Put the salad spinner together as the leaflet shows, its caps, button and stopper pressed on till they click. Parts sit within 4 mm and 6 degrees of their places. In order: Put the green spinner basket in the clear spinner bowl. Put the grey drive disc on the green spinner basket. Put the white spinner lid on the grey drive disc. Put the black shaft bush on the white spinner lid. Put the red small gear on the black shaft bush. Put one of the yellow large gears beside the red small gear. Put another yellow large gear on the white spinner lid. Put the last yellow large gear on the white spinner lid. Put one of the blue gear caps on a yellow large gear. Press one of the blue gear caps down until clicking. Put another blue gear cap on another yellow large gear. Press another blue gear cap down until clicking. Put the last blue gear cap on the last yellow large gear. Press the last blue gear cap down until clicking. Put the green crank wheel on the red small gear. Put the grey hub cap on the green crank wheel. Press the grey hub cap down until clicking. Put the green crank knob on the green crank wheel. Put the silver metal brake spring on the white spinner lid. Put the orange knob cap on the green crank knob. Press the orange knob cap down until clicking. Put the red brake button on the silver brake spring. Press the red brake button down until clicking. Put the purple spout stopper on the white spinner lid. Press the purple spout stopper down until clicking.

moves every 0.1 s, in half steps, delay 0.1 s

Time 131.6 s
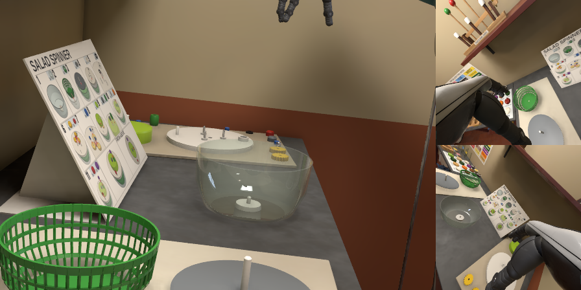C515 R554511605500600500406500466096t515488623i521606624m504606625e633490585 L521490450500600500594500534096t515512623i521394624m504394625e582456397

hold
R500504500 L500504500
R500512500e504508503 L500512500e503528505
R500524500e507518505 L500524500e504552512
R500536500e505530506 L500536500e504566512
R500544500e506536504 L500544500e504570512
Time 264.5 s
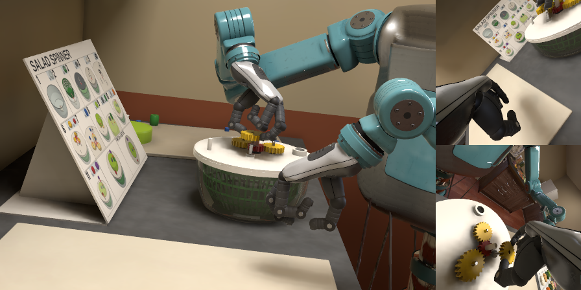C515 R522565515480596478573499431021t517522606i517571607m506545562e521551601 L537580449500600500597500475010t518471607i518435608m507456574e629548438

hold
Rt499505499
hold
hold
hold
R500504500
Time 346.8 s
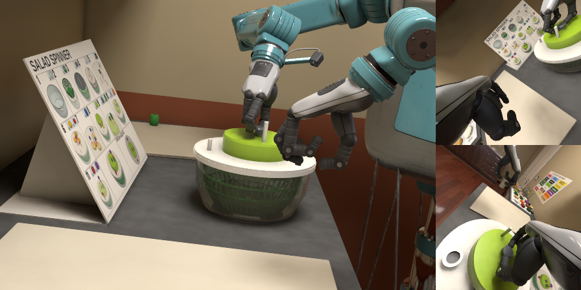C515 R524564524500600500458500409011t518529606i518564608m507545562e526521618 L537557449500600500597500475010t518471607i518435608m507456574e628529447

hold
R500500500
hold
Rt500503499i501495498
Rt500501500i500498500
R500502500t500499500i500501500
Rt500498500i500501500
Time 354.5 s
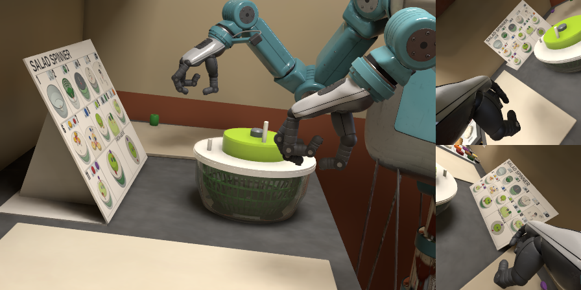C515 R493562599501600499409500459022t517521607i517572607m507543574e569554631 L537557449500600500597500475010t518471607i518435608m507456574e628529447

R461514605502526499500
R463514604500526500500
R463514604501526502500
R463516604503526501500
R463518604503526501500
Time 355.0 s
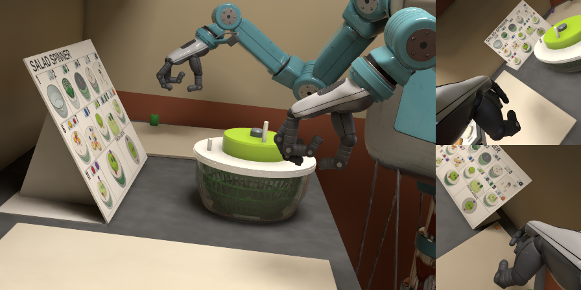C515 R483565626501600499402500481022t517521607i517572607m507543574e569551635 L537557449500600500597500475010t518471607i518435608m507456574e628529447

R463520604501526502500
R462522602501524502500
R462526602503524501500
R463530601503524501500
R466536593503524501500
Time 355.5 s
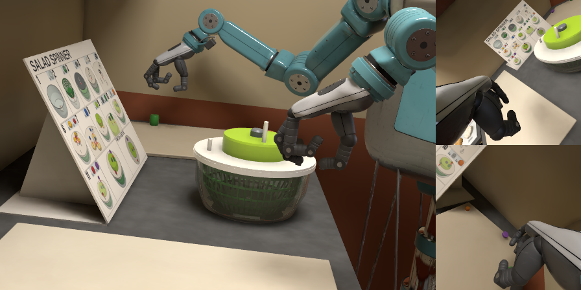C515 R474571653500600499400500503022t517521607i517572607m507543574e563546638 L537557449500600500597500475010t518471607i518435608m507456574e628529447

R469542581501522502500
R478544558501522502500
R488540533502520499500
R493526513502514499500
R497510504
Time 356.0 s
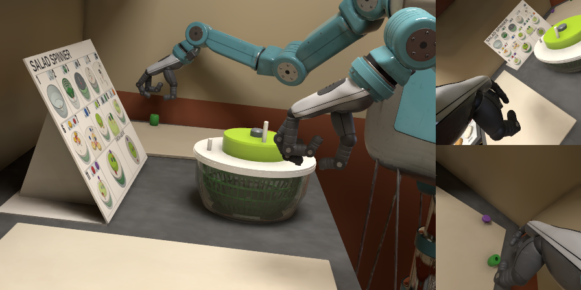C515 R467581672500600499403501523022t517521607i517572607m507543574e555541639 L537557449500600500597500475010t518471607i518435608m507456574e628529447

hold
hold
hold
R499514498
R499530498
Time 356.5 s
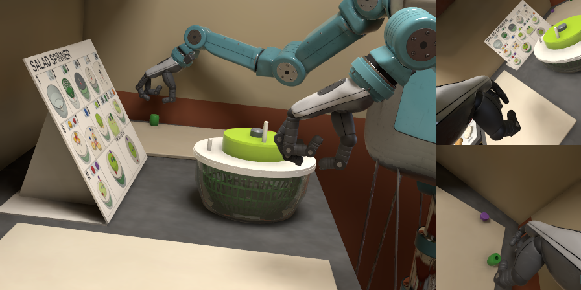C515 R467583672500600499403500525022t517521607i517572607m507543574e555541638 L537557449500600500597500475010t518471607i518435608m507456574e628529447

R499546498501502502500
R498552501
R500546500
R500534500502500499500
R500522500
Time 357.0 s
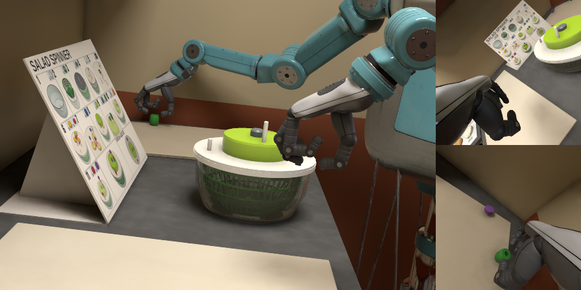C515 R467593672500600500404500526022t517521607i517572607m507543574e555543636 L537557449500600500597500475010t518471607i518435608m507456574e628529447

R500514500
R500508500
hold
hold
Rt500503499i500497500
Rt500505499i500495500
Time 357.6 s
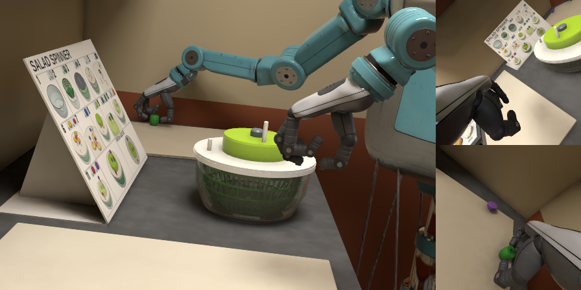C515 R467596672500600501404500526022t517521607i517572607m507543573e554543635 L537557449500600500597500475010t518471607i518435608m507456574e628529447

hold
Rt500503500i500495500
Ri500495500
Rt500502500
Rt500497500i501495500
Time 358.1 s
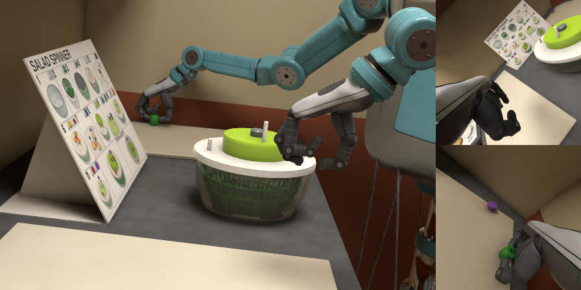C515 R467596672500600501404500526014t517526606i517565608m507543573e554543635 L537557449500600500597500475010t518471607i518435608m507456574e628529447

Rt500499500i500499500
Rt500502499i500498499m500500499
R500500500t500507498i500497498m500500497
Ri501496498
Rt501506499i501494498m500500497
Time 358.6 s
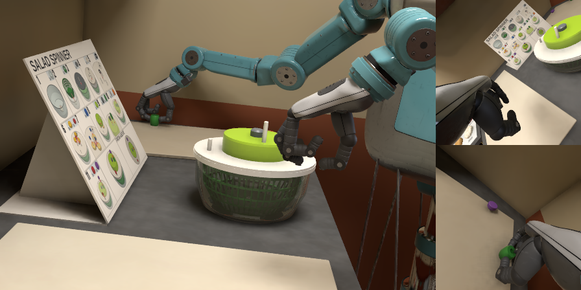C515 R467597672500600500404500526012t517526606i518563607m507543572e554543635 L537557449500600500597500475010t518471607i518435608m507456574e628529447

Rm500500497
Rm500500497
R500502500m500500497
hold
Rm500500497
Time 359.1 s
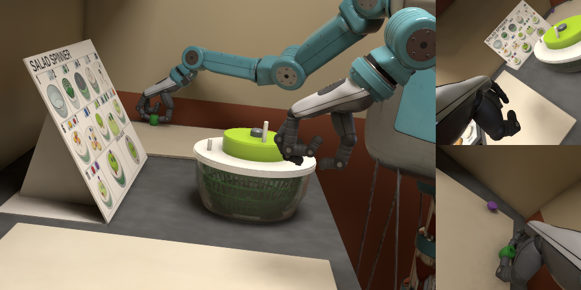C515 R467596672500600500404500526011t518528607i518564608m507543567e554543635 L537557449500600500597500475010t518471607i518435608m507456574e628529447

hold
R500496496
R500486491t499504498m500501498
R498474479
R499466462
R502464436500498500500
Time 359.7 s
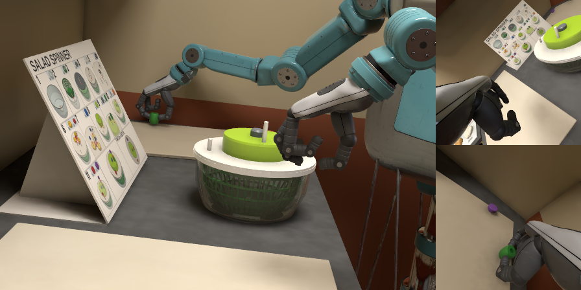C515 R467594670500600500404500526011t518528607i518564608m507544563e556544635 L537557449500600500597500475010t518471607i518435608m507456574e628529447

R506460414500494500500
R509458402500490500500
R512458398498488501500
R512460395497486499500
R516462394499486498500
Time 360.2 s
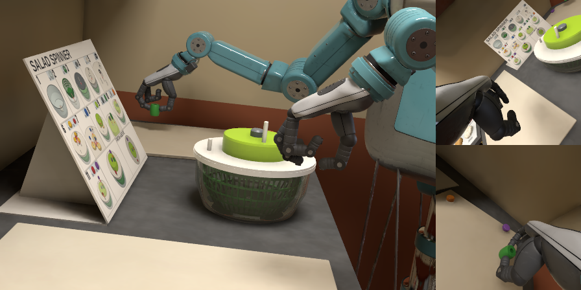C515 R468585651499600501402499522011t518528607i518564608m507544563e561551631 L537557449500600500597500475010t518471607i518435608m507456574e628529447

R519464394500486500500
R521464395498488501500
R522464397497486499500
R525464398499486498500
R527464397499486498500
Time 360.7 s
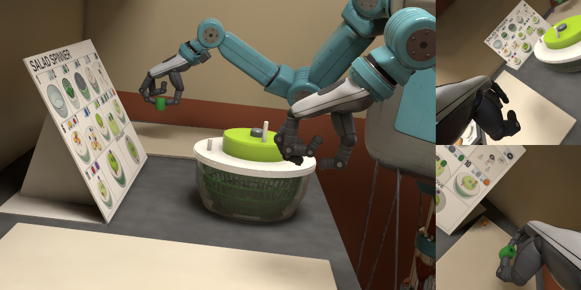C515 R474574621499600501400499509011t518528607i518564608m507544563e563556626 L537557449500600500597500475010t518471607i518435608m507456574e628529447

R529464398499486498500
R529466398498484501500
R532468399498484501500
R535468400499486498500
R537466399499486498500e473504460
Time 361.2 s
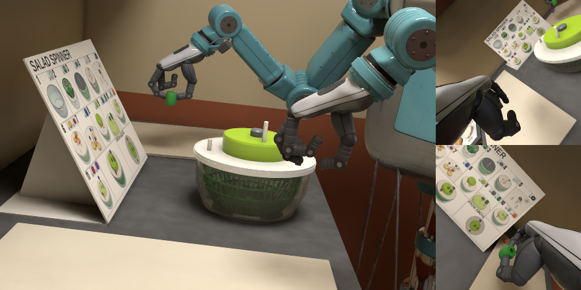C515 R481566597499600501400499497011t518528607i518564608m507544563e561557620 L537557449500600500597500475010t518471607i518435608m507456574e628529447

R539466400499486498500
R540468402499486498500
R543470402500484500500
R545472402500484500500
R547472402499486498500
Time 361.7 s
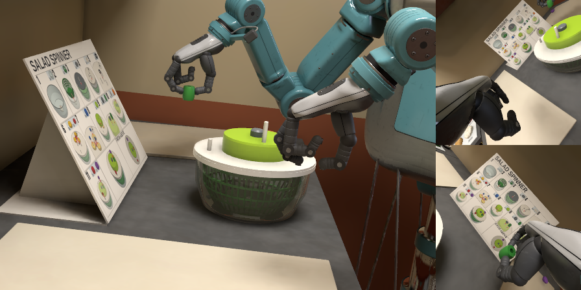C515 R492556569499600501401499483011t518528607i518564608m507544563e554558609 L537557449500600500597500475010t518471607i518435608m507456574e628529447

R547470402497486499500e462486456
R549470402498484501500e438456497
R553474404498484501500e418428519
R557480409499486498500e414416507
R559482408498488496500e423420480
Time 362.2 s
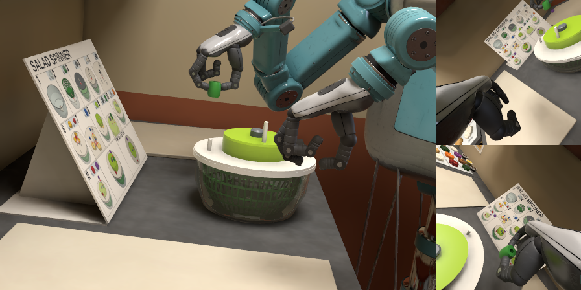C515 R505549543498600501405498470011t518528607i518564608m507544563e540549603 L537557449500600500597500475010t518471607i518435608m507456574e628529447

R562484409498488496500e435426459
R564490410498486496500e449436443
R561498420499486498500e465450439
R554508433497488499500e478464448
R540516451497488499500e487474469
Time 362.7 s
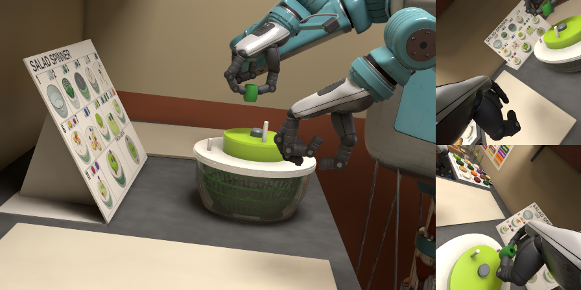C515 R519546522499600501408499460011t518528607i518564608m507544563e525532592 L537557449500600500597500475010t518471607i518435608m507456574e628529447

R524522472499488498500e492486493
R512520487499490498500
hold
hold
R500500500
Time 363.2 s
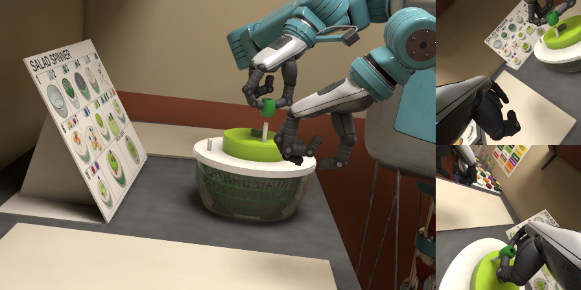C515 R527550513499600500412500452011t518528607i518564608m507544563e523529588 L537557449500600500597500475010t518471607i518435608m507456574e628529447

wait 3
R500502500
R500506500
R500508500
R497510499499498498500
R497510499
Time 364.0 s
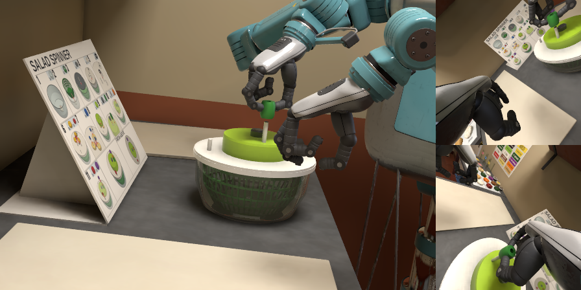C515 R527551513499600500412500452011t518528607i518564608m507544563e523529589 L537557449500600500597500475010t518471607i518435608m507456574e628529447

R500510500
R502510499
R500512500
R500512500
R500510500
